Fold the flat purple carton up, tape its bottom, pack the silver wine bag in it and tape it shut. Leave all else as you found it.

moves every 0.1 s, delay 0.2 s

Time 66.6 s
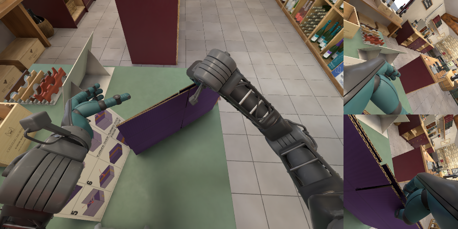C557 R527606351544587524445505583007t515537624i523559624m504558625r487557621e590612297 L460572313557522579581469450096t515512623i521394624m504394625r487393622e405618221 E475558

Lt500503499i500496498m500498499
Lt500511495i500488494m500492496r500495498
Lt500518489i500482489m500488492r500489494
Lt504521485i500478484m500481486r500480486
Lt500514488m500486489r500484488
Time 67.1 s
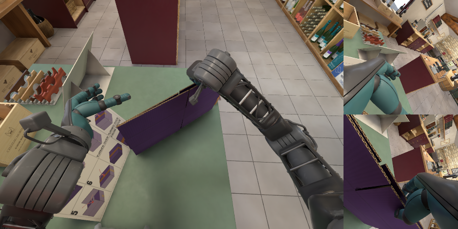C557 R527606351544587524445505583007t515537624i524559624m504558625r487557621e590612297 L460572313557522579581469450096t515515622i521393624m504391624r487392621e405618221 E475558

Lt501508492i500491490m500490492r500491492
Lt496503497m500494495r500493494
Lt499501498m500496497
hold
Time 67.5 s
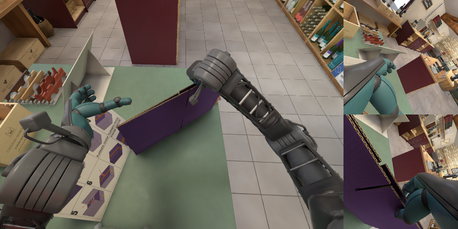C557 R527606351544587524445505583007t515537624i524559624m504558625r487557621e591612297 L460572313557522579581469450096t516536607i521371608m504373610r487374608e405618221 E475558

Rt502536481i496482492 L498501499r500499499
L495503498500501500500
R499500500 L494512497500502500500t500500501
L493523496
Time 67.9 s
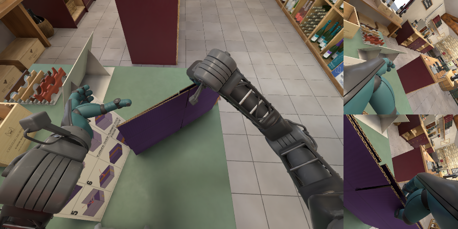C557 R527606351544587524445505583007t515537624i523559624m504558625r487557621e590612297 L460572313557522579581469450096t515536605i521370607m504370608r487369604e404618221 E475558

L495534497500501500500
Ri500481492 L497542498e497515466
L499544500e498513468
L501543501e502512472
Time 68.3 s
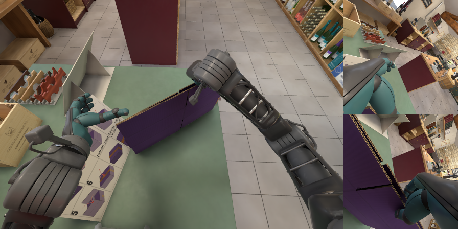C557 R526606351544587524445505583006t514537624i520559624m504558625r487557621e590612297 L457581312558522578580469449096t515536607i521370607m504370608r487369604e403623211 E475558

L503541502e505512477
L504540503
L503537503
L503532502
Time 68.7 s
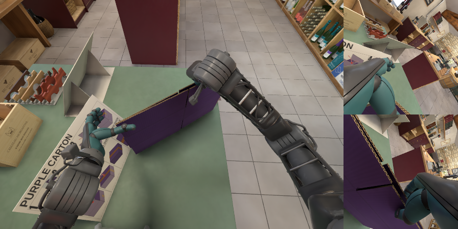C557 R526606351544587524445505583006t514537624i518559624m504558625r487557621e590612297 L458600312559522578580470448096t515536607i521370607m504370608r487369604e403628199 E475558

L502524502
L501516501
L500507501
L500502500
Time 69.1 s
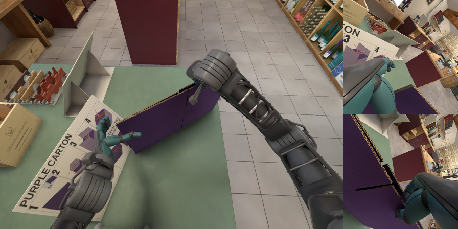C557 R527606351544587524445505583006t514537624i518559624m504558625r487557621e590612297 L459614313559522578580470448096t515536607i521370607m504370608r487369604e407633192 E475558

hold
hold
Ri502480491 L504504504500502500500t500492507i500512510m500512510r500512510e498498504
L508508509500503500500t500488509
L511512513500503500500t500488509i500513510m500512510r500512510
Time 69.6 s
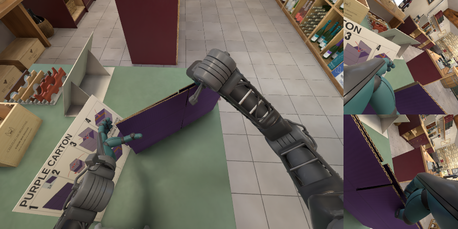C557 R526606351544587524445505583006t514537624i519559624m504558625r487557621e590612297 L459616313559522578580470448096t515536607i521370607m504370608r487369605e407633192 E475558

Rt501537480i494485493r501496499 L514513514500503500500t500492506i500514509m500513508r500513508
L513513512500503500500t500498503i500513508m500513508r500513507
L510510510500503500500t500508495i500513507m500513506r500513505
Rt503536481i498482492r501494498 L505506505t500510492i500514504m500512503r500511503
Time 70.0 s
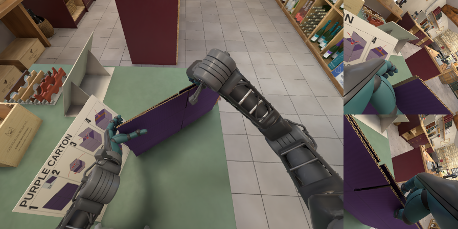C557 R526606351544586524445505583007t515537624i524559624m504558625r488557622e590612297 L465621318562522575577470444096t515523617i521387620m504386621r487386618e410634196 E475558

Ri500481491 Li500512501m500512500r500508501
L500500500t500497501i500501500m500499500r500504500
Lt500484509i500502501m500501501r500502500
Lt500493505i500501499m500504500r500505500
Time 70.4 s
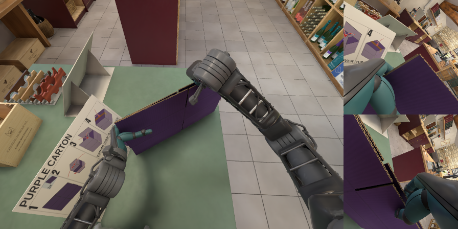C557 R526606351544586524445505583006t514538624i521559624m504558625r488557622e590612297 L467623320564522574576470443096t515532611i521403627m504400626r487399622e411635197 E475558

Lt500493504i500503499m500504499
Lt500498501m500503499
Li500500499m500502500
Lt500498501
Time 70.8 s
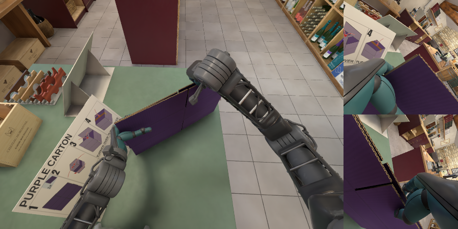C557 R527606351544586524445505583006t515537624i524559624m504558625r488557622e590612297 L467623320564522574576470443096t515523617i521406626m504404625r488404621e411635197 E475558

Lt500499501i500502500m500501500
Lt500494502i500511501m500506500
Lt500507497i500500501m500501500
Lt500499501i500497500m500499500
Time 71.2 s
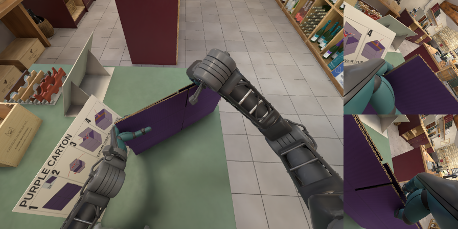C557 R527606351544586524445505583006t515537624i524559624m504558625r488557622e590612297 L467623320564522574576470443096t515519619i521406625m504405625r488405621e411635197 E475558

Lt500499502m500497500
hold
Lt500495503
Lt500486503
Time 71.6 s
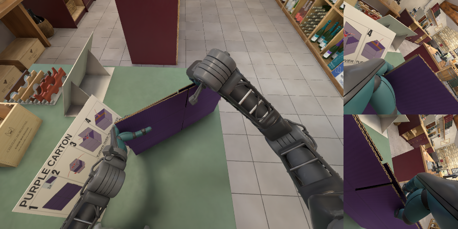C557 R527606351544586524445505583006t515537624i524559624m504558625r488557622e590612297 L467623320564522574576470443096t515518620i521406625m504406625r488405621e411635197 E475558

hold
Lt500489502
Rt502528487i496485494m500489495r500496498 Lt500492502i500504501m500502500
Rt500510497i498495499m500496499r500498500 Lt500497500i500501500m500499500
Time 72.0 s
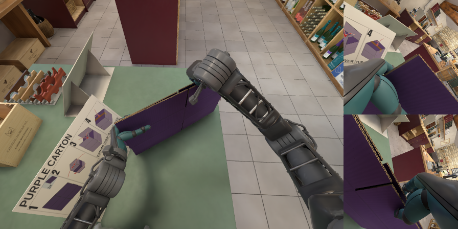C557 R527606351544586524445505583006t515537624i524559624m504558625r488557622e590612297 L467623320564522574576470443084t515504624i521405625m504406625r488405621e411635197 E475558

Rt500499500i501501500m500501500r500501500 Lt500499500m500499500
Rt500497500i502503500m501503500r500503500 Li500498500m500499500
Rt500495500i502505500m501505500r500505500
Rt500481499i501518500m500517499r500519499
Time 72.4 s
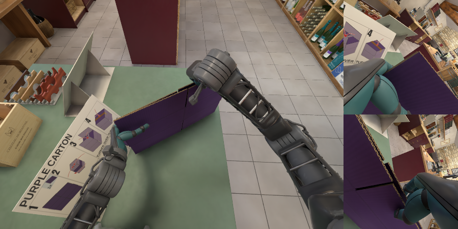C557 R526606351544586524445505583009t515536624i523560625m504559626r488557622e590612297 L467623320564522574576470443079t515500625i521407626m504405625r488405621e411635197 E475558

Rt500478500i498522501m500519500r500517500
Rt500483500i497514501
Ri497504500r500508500
Ri498498500
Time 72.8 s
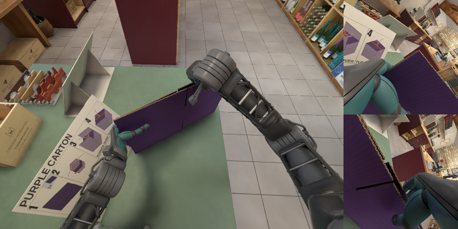C557 R526606351544586524445505583046t516517624i524580625m504576625r488574622e590612297 L467623320564522574576470443081t515501625i521405626m504405625r488405621e411635197 E475558

hold
Rt500501500
hold
hold
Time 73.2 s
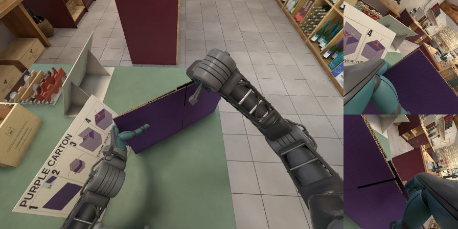C557 R526606351544586524445505583052t515513624i521580625m504580625r488580622e590612297 L467623320564522574576470443081t515501625i521405626m504405625r488405621e411635197 E475558

R500499500
R501492500
R501483500
R500470500
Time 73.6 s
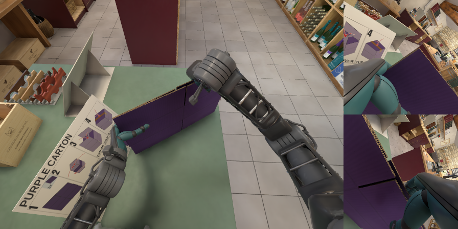C557 R526606351544586524445505583051t515514624i521580625m504580625r488580622e590612297 L467623320564522574576470443081t515501625i521405626m504405625r488405621e411635197 E475558

R500462500e494475517
R500467500e503468516
R502477500e509472511
R501488500e506483506
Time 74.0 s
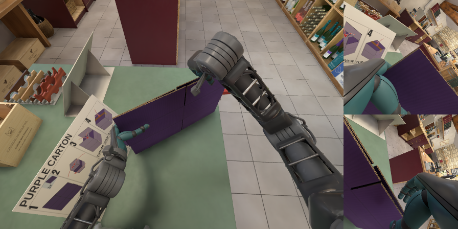C557 R527592351544586524445505583051t515514624i521580625m504580625r488580622e588602304 L467623320564522574576470443081t515501625i521405626m504405625r488405621e411634197 E475558

hold
hold
L500500500
hold
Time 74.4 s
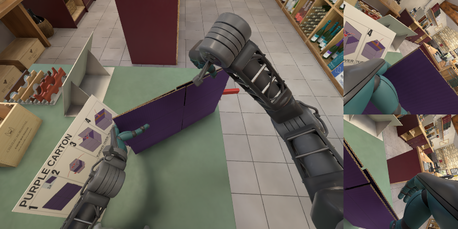C557 R527588351544586524445505583051t515514624i521580625m504580625r488580622e590598305 L467623320564522574576469443081t515501625i521405626m504405625r488405621e411635197 E475558

Rt499494501i500508499m500503500r500501500
Rt499477499i500525495m500517498r500510499
Rt499462492i500538489m500530494r500522497
Rt498460485i500537486m500539488r500540488
Rt499471485i500526487m500534486r500539485
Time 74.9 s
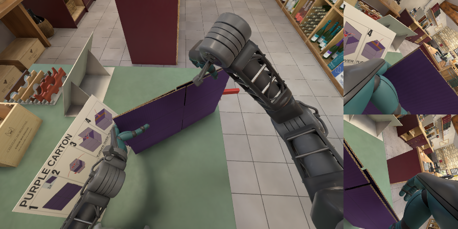C557 R527588351544587524445505583076t514501625i521595623m504589625r488585621e590598305 L467623320564522574576470443081t515501625i521405626m504405625r488405621e411635197 E475558

Rt499485489i500515491m500521489r500527487
Rt502494495i500507495m500511493r500513492
Rt502497496r500505496
hold
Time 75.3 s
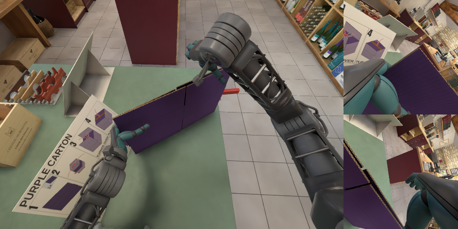C557 R527588351544587524445505583096t513466609i521628609m504628611r488627607e590598305 L467623320564522574576469443081t515501625i521405626m504405625r488405621e411635197 E475558

R501499501499501502500e504498500
R503499503498502505500e507496499
R506498507497504509500e513494498
R509498509495506513500e517493497
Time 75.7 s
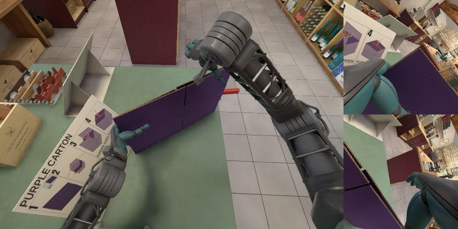C557 R527588352542588523445505584096t515464606i521630607m504631608r487631604e590598305 L467623320564522574576470443081t515501625i521405626m504405625r488405621e411635197 E475558

R510497510495507515500e522491495
R510497511495507516500e524489494
R511498511494507517500e519494493
R511498510494507517500
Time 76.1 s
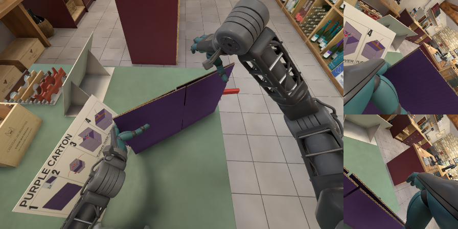C557 R530587355526595514453500588096t515464606i521630607m504631608r487631604e597595304 L467623320564522574576470443081t515501625i521405626m504405625r488405621e411635197 E475558

R510498510494507517500
R510498511494507516500
R511498511495508516500
R511498511495508516500
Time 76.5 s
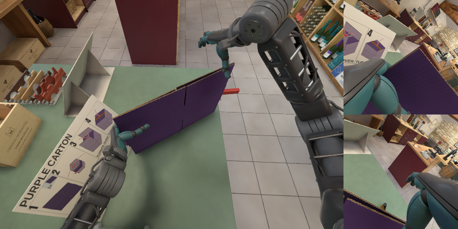C557 R534587360500600502464498593096t515464606i521630607m504631608r487631604e604595300 L467623320564522574576470443081t515501625i521405626m504405625r488405621e411635197 E475558

R511498510494507517500
R510498510494507517500
R511499511495508516500
R511499510495507516500
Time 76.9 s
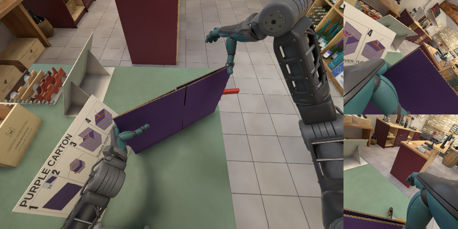C557 R538586364475597495475499597096t515464606i521630607m504631608r487631604e607599297 L467623320564522574576469443081t515501625i521405626m504405625r488405621e411635197 E475558

R510500510494507516500
R510500510494507516500
R511501510495508516500
R511503509495508516500
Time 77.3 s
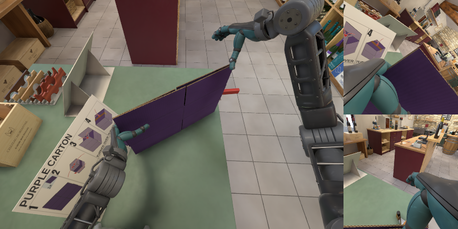C557 R542585369451587491486502599096t515464606i521630607m504631608r487631604e608604294 L467623320564522574576470443081t515501625i521405626m504405625r488405621e411635197 E475558

R510503509494508517500
R510503509494507517500
R510503509495507516500
R510503509495508516500
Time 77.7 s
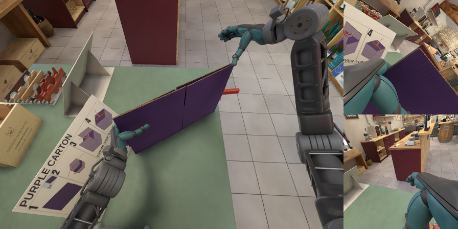C557 R546586373430571491497509600096t515464606i521630607m504631608r487631604e607610290 L467623320564522574576470443081t515501625i521405626m504405625r488405621e411635197 E475558

R510504509494508516500
R510504509494508516500
R510503509495508516500
R509504509495507516500
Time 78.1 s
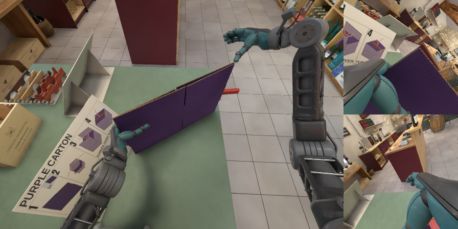C557 R549587376416555495504516599096t515464606i521630607m504631608r487631604e605615287 L467623320564522574576469443081t515501625i521405626m504405625r488405621e411635197 E475558

R509505509495507516500
R508507508495507515500
R505514505496506513500
R502523503497504509500
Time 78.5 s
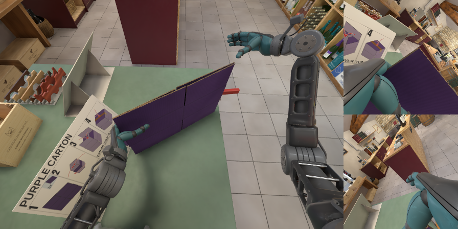C557 R553588380406533502511525596096t515464606i521630607m504631608r487631604e601621284 L467623320564522574576470443081t515501625i521405626m504405625r488405621e411635197 E475558

R499533501498502505500
R497540499
R496542498
R496538498
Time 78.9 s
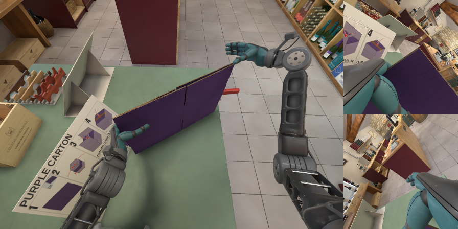C557 R553599381403522506512530594096t515464606i521630607m504631608r487631604e597628279 L467623320564522574576469443081t515501625i521405626m504405625r488405621e411635197 E475558

R497529499
R498519500
R499509500
R500503500
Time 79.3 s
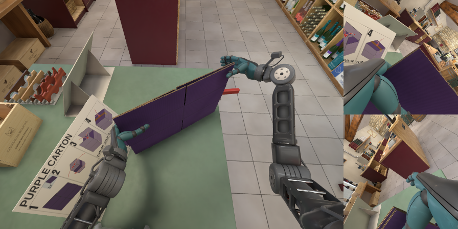C557 R552614380403522505512530594096t515464606i521630607m504631608r487631604e594634272 L467623320564522574576470443081t515501625i521405626m504405625r488405621e411635197 E475558

hold
hold
R497503498500501500500 L498500501t500507500i500494500m500493500r500493500
R494507495 L496500503t500516496i500482494m500481496r500481496
R490512492 L494500504t500523491i500473487m500475490r500472488
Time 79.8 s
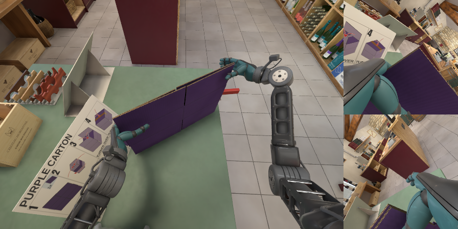C557 R551616380403522506513530594096t515464606i521630607m504631608r487631604e594635271 L467623320564522574576469443084t515503625i521404626m504404625r488404622e411635197 E475558

R489515491 L493500505t500526485i500474484m500472483r500473485
R490513492500501500500 L494500504t499520485i500484488m500481486r500483488e494495503
R492510494 L495500503t499513489i500490492r500491493e495496503
R496505497 L497500502t500505494
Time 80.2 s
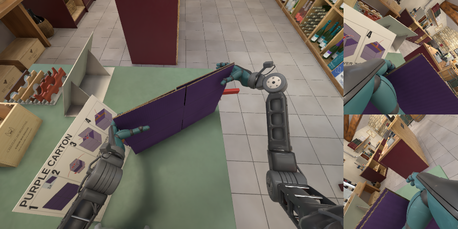C557 R548621377403522507513530594096t515464606i521630607m504631608r487631604e592637267 L464623322564522574576469443096t515528614i521377613m504376613r487375610e410634198 E475558

R499502499 Lr500498498
hold
hold
L500500500
